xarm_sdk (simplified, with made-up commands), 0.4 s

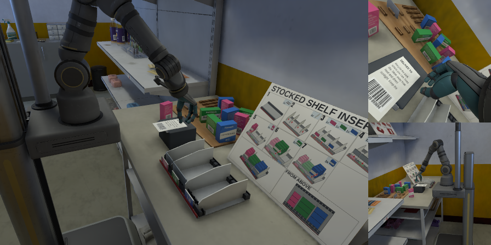R 396 -152 114, -17 -1 -99, 98 9 -17, 14, tips 13 26 105, 17 52 105, 3 53 105. Base. Camera 45 -867 495, 39 81 -44, 90 -43 3
arm.set_servo_cartesian([396.0, -151.7, 114.3, -170.3, -0.2, 95.2])
arm.set_gripper_position(144)
arm.move_thumb(12.6, 26.2, 104.6)
arm.move_index(17.3, 52.1, 105.2)
arm.move_middle(3.3, 52.8, 105.0)
base.move(0.0, 0.0, 0.0)

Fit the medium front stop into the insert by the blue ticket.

arm.set_servo_cartesian([461.2, -28.2, 120.2, -169.3, -0.5, 93.3])
arm.set_gripper_position(146)
arm.move_thumb(12.6, 26.3, 104.6)
arm.move_index(17.3, 52.2, 105.2)
arm.move_middle(3.4, 52.9, 104.9)
